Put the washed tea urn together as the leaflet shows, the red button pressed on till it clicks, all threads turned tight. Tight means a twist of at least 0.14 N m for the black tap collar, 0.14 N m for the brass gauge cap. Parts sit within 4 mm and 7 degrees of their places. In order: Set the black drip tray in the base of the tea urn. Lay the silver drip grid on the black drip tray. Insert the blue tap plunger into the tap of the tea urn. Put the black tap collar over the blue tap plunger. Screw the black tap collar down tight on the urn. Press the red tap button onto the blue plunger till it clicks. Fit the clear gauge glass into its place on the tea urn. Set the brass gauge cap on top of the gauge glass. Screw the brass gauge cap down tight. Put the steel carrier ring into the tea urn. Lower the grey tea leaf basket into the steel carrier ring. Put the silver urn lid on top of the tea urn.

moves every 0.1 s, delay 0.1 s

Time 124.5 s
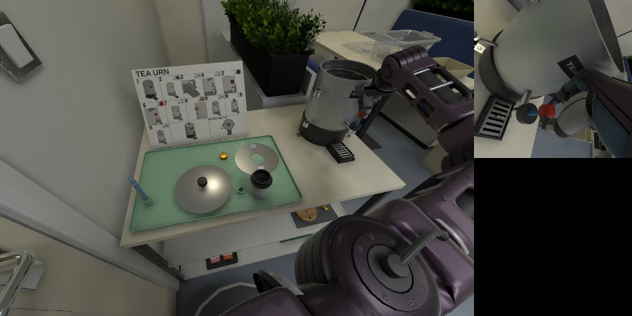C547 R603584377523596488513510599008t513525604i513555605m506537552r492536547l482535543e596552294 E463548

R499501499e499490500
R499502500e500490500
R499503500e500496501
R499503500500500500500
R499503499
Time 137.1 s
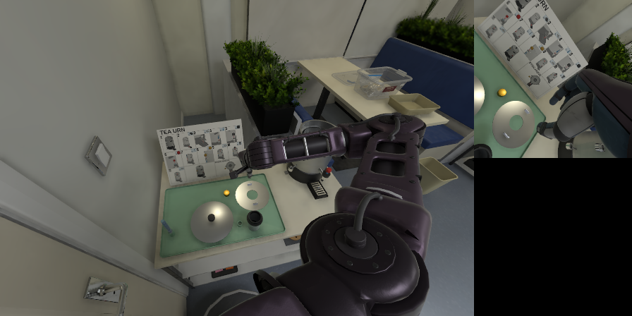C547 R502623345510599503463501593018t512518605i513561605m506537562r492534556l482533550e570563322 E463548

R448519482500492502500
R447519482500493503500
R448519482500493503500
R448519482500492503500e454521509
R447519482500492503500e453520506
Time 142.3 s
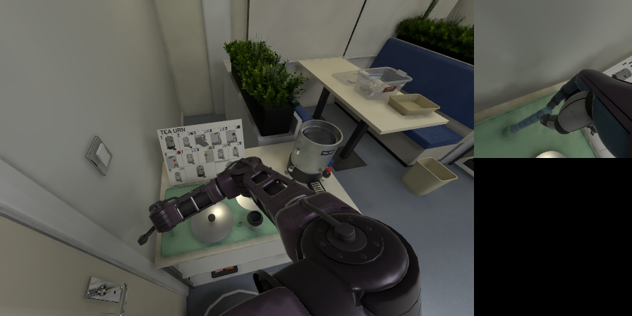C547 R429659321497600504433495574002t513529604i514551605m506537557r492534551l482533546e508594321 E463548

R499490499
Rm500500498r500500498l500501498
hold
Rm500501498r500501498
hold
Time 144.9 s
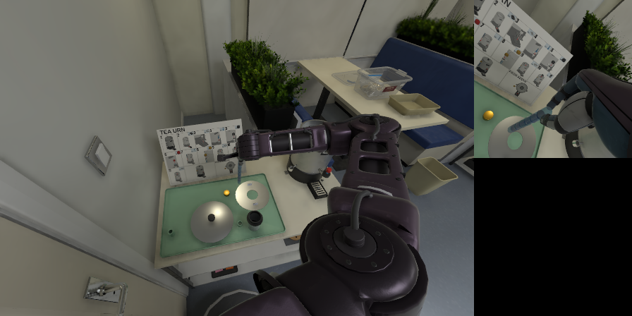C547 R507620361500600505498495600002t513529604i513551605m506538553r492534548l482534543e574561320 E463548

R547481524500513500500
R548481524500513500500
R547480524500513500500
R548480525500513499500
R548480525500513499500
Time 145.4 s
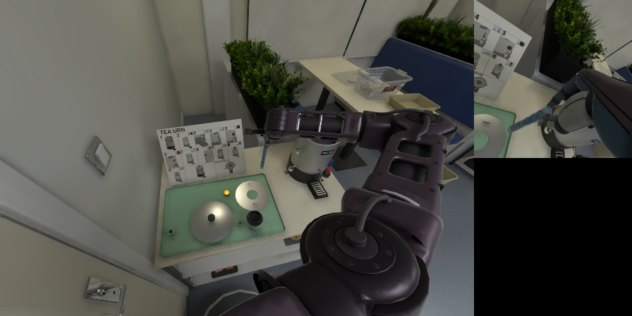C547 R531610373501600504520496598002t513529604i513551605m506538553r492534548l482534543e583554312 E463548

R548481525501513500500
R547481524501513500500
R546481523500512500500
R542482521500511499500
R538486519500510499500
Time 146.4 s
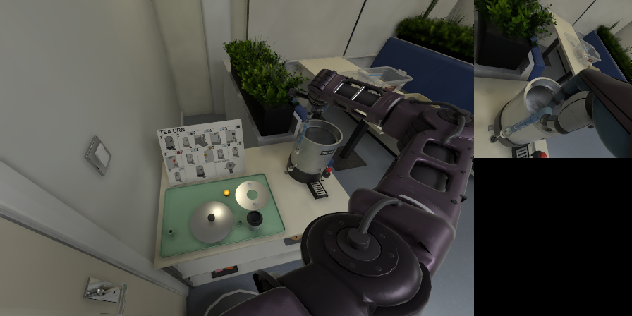C547 R567600392502600504550496586002t513529604i513551605m506538553r492534548l482534543e585552309 E463548

hold
hold
hold
Rt502509497r500501499l500501499
hold
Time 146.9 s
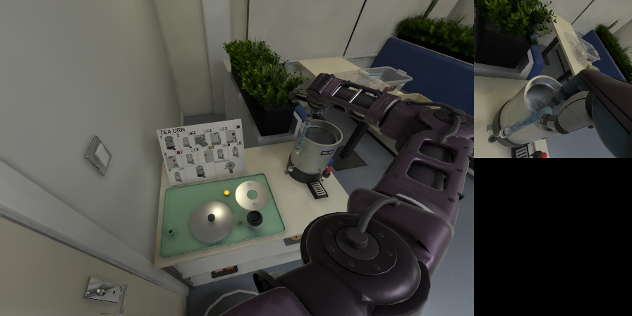C547 R567601392503600504551496586002t513529605i513551605m506538553r492535547l482534543e585552309 E463548

hold
hold
R498500499
R499502499
R499504500
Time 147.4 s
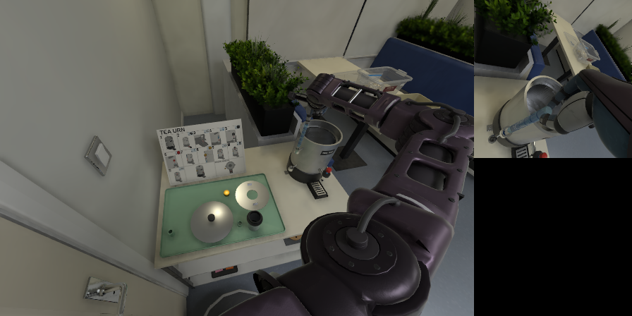C547 R567602392503600504551496586002t514529604i513551605m506538553r492535547l482535543e585552309 E463548

R499504500
R499504499
R499503499
R499503499
R499503499
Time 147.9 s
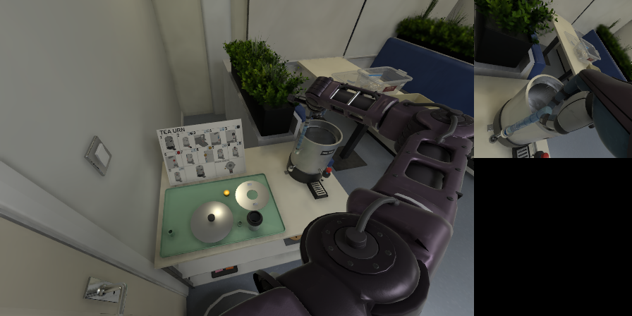C547 R567604392503600504551496586002t514529604i513551605m506538553r492535547l482535543e585552310 E463548

R499503499
R499503499
R499503499
R499503499
R499503499
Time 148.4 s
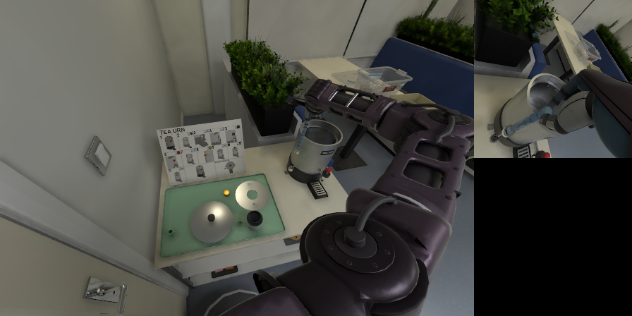C547 R567606392503600504551496586002t514529604i513551605m506538553r492535547l482535543e585553310 E463548

R499504499
R499504499
R499504499
R499503499
Rt499509497r499501500
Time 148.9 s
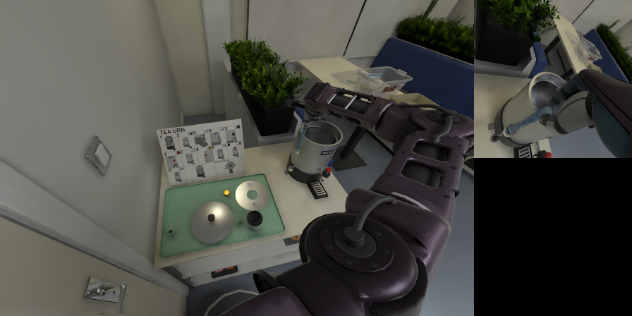C547 R567608392503600504551496586002t514529604i513551605m506538553r492535547l482535543e585553310 E463548

hold
hold
R499505499
R499511499
R499517499
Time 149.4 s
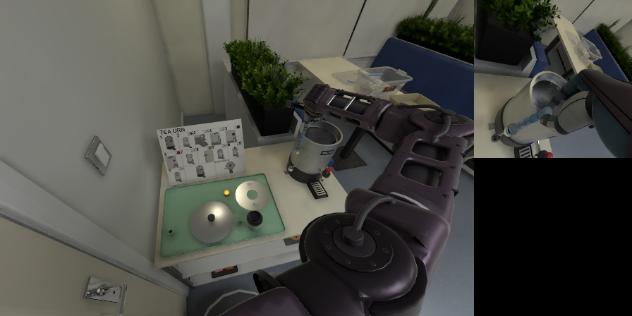C547 R567609392503600504551496586002t513529604i513551605m506538553r491536547l482535543e585553310 E463548

R499521499
R499524499
R499527499
R499528499
R499528499t502509497
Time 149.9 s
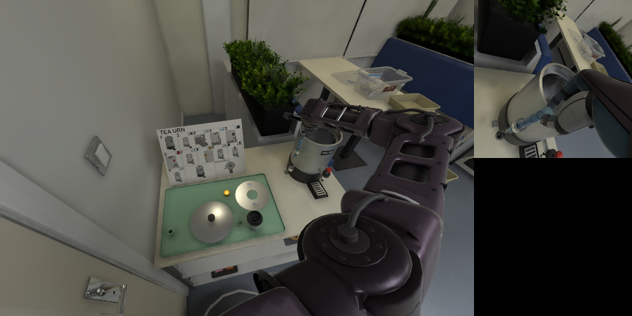C547 R567623392503600504551496586002t512529604i513551605m506538553r491536547l482535543e582556312 E463548

R499525499
R499522499
R499519499
R500516499
R499513499
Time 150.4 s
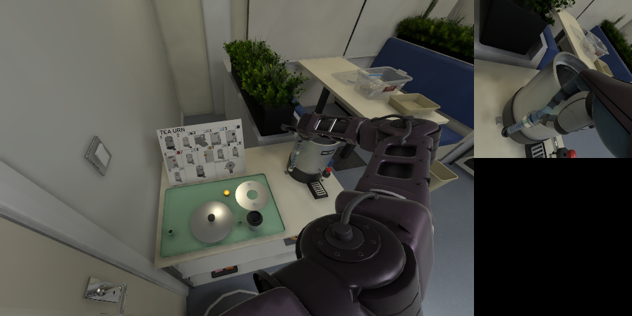C547 R567634392503600503551496586002t514529604i513551605m506538553r491536547l482535543e580560315 E463548

R499509499
R499505499
hold
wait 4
R499500499
R499502499
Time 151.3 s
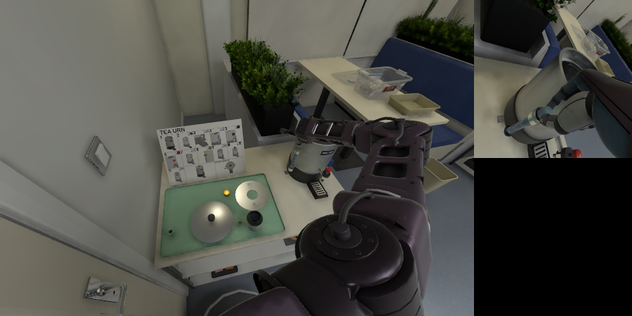C547 R567636392503600504551496586002t514529604i513551605m506538553r491536547l482535543e579562315 E463548

R499504499
R499503499
R499502499
hold
R500501499
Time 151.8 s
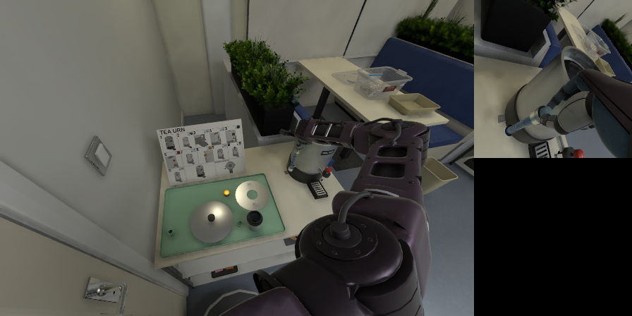C547 R567638392503600504551496586002t514529604i513551605m506538553r491536547l482535543e578562315 E463548

R500501499t500509497
hold
R499502499
hold
R500499499
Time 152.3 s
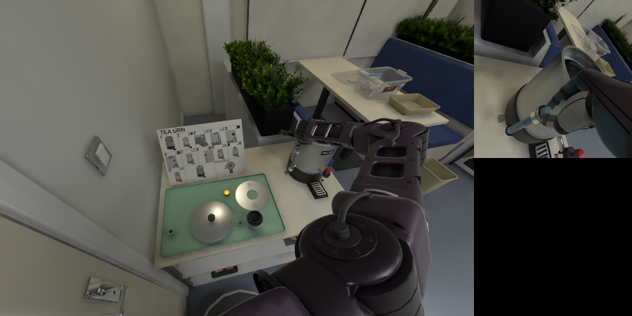C547 R567638392503600504551495586002t513530604i513551605m506538553r491536547l482535543e578563316 E463548

hold
hold
hold
hold
R499500499
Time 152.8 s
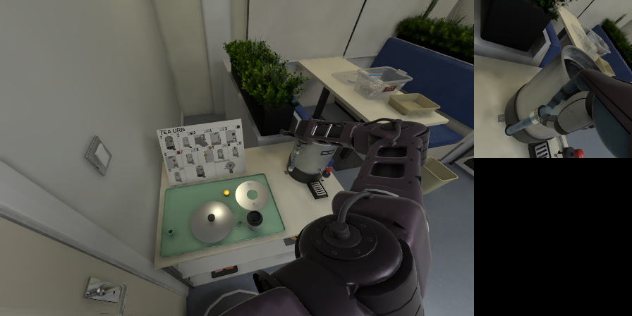C547 R568638392503600504551496586002t513529604i513551605m506538553r491536547l482535543e578562315 E463548

hold
R499498499
R499496499
R499496499502500499500
hold
R498499498502500499500
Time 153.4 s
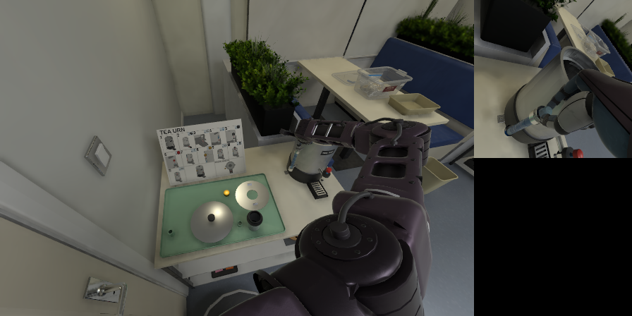C547 R567637392503600505551494586002t513529604i513551605m506538553r491536547l482535543e579562315 E463548

R499499499
R499499499
hold
hold
hold
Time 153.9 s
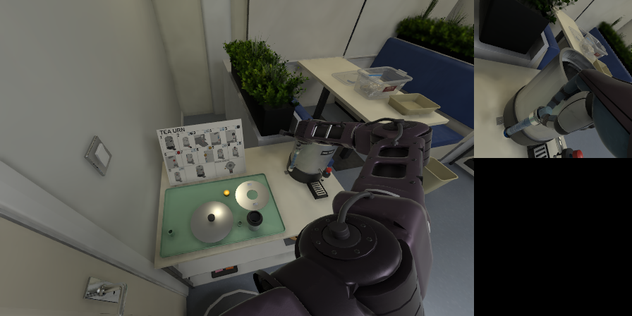C547 R567637392504600506551493586002t513529604i513551605m506538553r491536547l482535543e579562315 E463548

hold
hold
R500500499
R500501499
R499502499
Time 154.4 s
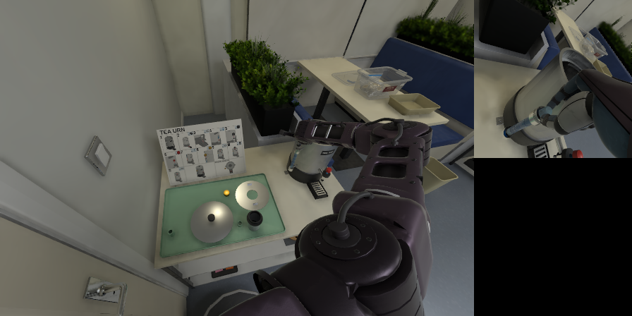C547 R567637392504600506551493586002t513529604i513551605m506538553r491536547l482535543e579562315 E463548

hold
R499501499t500508498i502490497
R499501499
R499502499
hold
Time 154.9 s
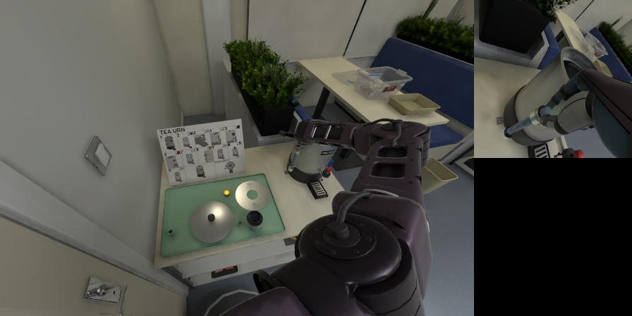C547 R567638392504600506551493586002t513529604i514551605m506538553r491536547l482535543e579562315 E463548

R499499499
hold
hold
hold
hold
hold
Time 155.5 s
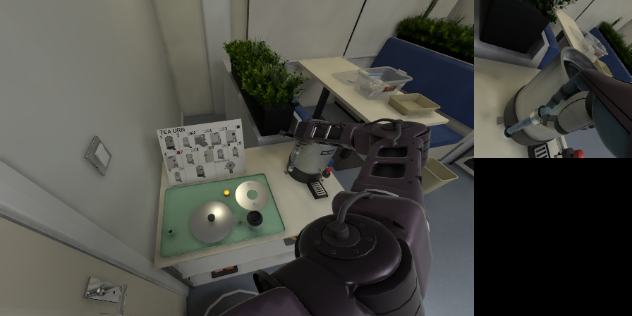C547 R567638392504600506551493586002t513529604i514551605m506538553r491536547l482535543e579562315 E463548

Rt501507498i500493498
Rt500503499i500497499
Rt500499500i500501500
Rt500497500i500503500
Rt500495500i500505500
Rt500491500i500508500m500499504r500500501l500499501
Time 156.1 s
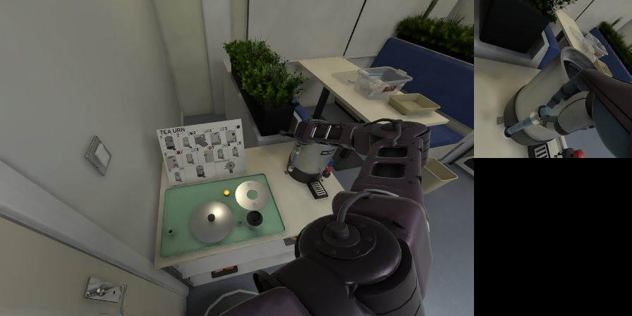C547 R567638392504600506551493586005t513527605i514553606m506538553r491536547l482535543e579562315 E463548

Rt500493500i499505500m500498506r500498505l500498505
Rm500499506r500499504l500499503
Rm499500505r501498504l501498503
Rr501498503l501499504
Rm500500502r500499503
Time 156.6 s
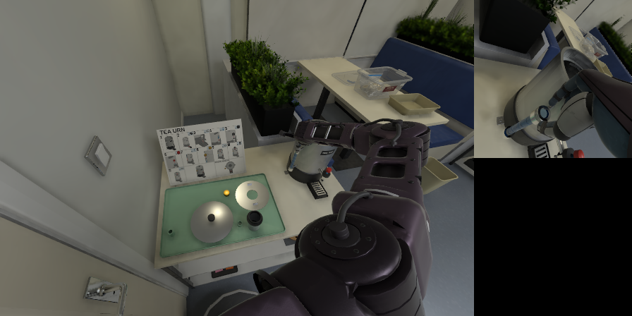C547 R567638392504600506551493586016t512519604i513559605m505536560r492534552l482533547e579562315 E463548

Rm500500502
hold
Rr500501501
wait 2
R499489499t500490500i500510500
R497480498
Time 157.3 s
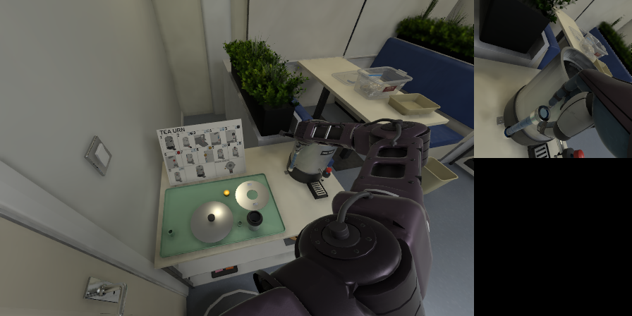C547 R567637392504600506551493586019t512517605i513561606m505536563r492534555l482532550e579562315 E463548

R484485494499497500500i500508500
R468498490499494500500
R454512487499492500500
R449521485499492501500
R447525484499491501500
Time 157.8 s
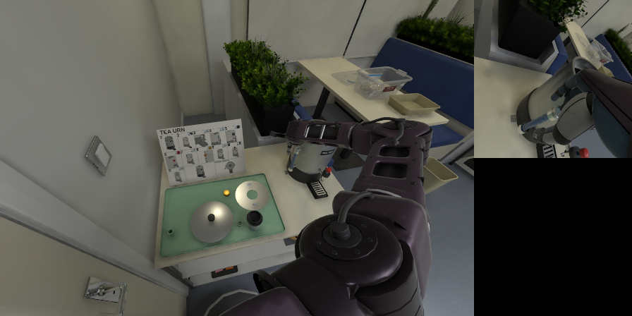C547 R552637388503600505542494590031t512509604i513569606m505536563r492534555l482532550e577563316 E463548

R447525483499491501500
R445525483498490500500
R445525483498490500500
R446527484499491501500e473521511
R447528484499491501500
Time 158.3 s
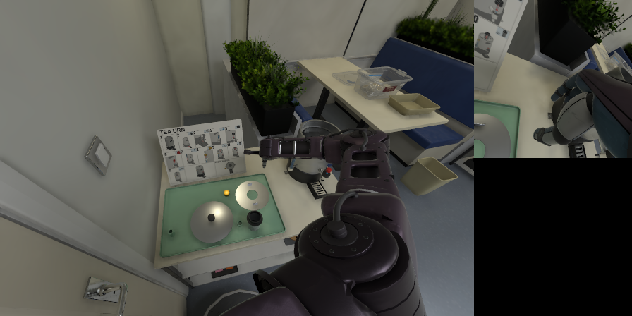C547 R525651380501600503527497596031t512509604i513569606m505536563r492534555l482532550e567574321 E463548

R449530485499491501500
R452533484499491500500
R454537485499492500500
R456539486499493500500
R460539487499493501500
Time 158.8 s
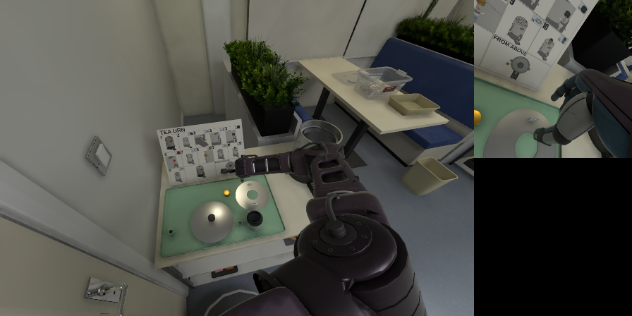C547 R502668373501600501513499599031t512509604i513569606m505536563r492534555l482532550e550588324 E463548

R464537488499494501500e464524496
R470534490500495500500
R477530493500496500500
R487525495
R494519497
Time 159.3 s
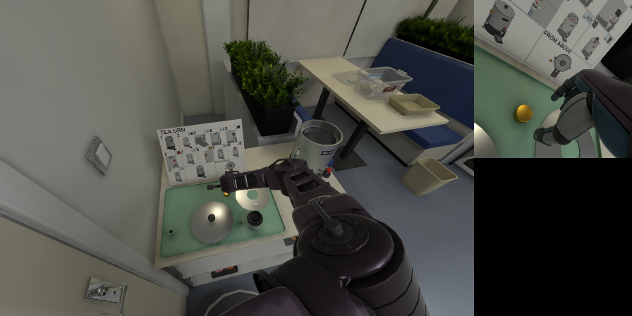C547 R489685369500600499505501600031t512509604i513569606m505536563r492534555l482532550e534598320 E463548

R498511498
hold
hold
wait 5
R498506502
R496514504
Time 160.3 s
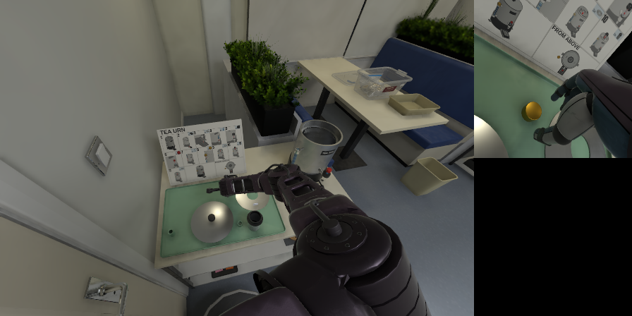C547 R488688369500600500505500600031t512509604i513569606m505536563r492534555l482532550e531601319 E463548

R494520505
R495520504
R497517502501499500500
R499512499
R500506499
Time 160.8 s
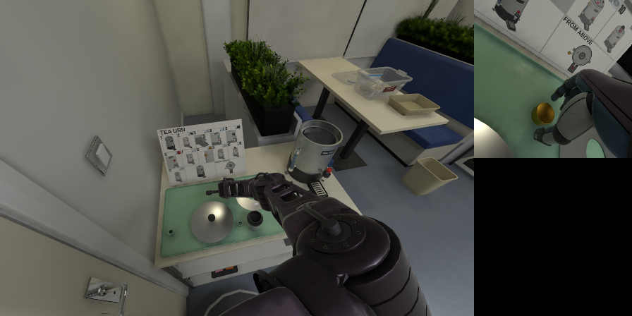C547 R486697371500600500505500600031t512509604i513569606m505536563r492534555l482532550e520606314 E463548

hold
hold
hold
Rt500506500i500496500
hold
Ri500495500
